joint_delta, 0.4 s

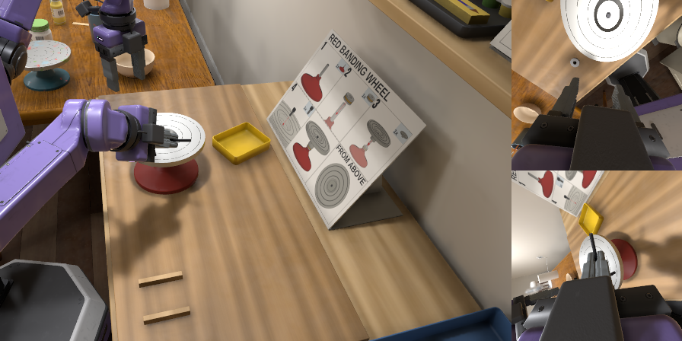R joints 108 47 91 113 -69 -54 93, 519 -4 1006, 42 67 -61, 6 -69 -72, 4. L joints 160 38 51 109 -5 -107 50, 396 156 1037, 0 1 -100, -58 -82 -1, 60. Torso joints 595. Camera 678 -677 1551, 2 75 -67, 100 5 8

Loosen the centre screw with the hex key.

R523440450528291583885496 L500500500499501499500500
